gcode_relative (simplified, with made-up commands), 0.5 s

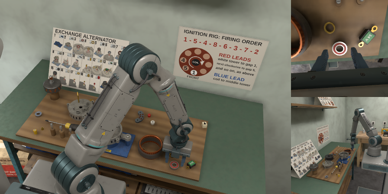R 365 -278 50, -1 0 -100, 0 -100 0, 54. Base. Camera -416 -314 1087, 73 17 -67, 26 -96 4

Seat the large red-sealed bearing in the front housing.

G91 G1 X1.0 Y0.2 Z-12.8
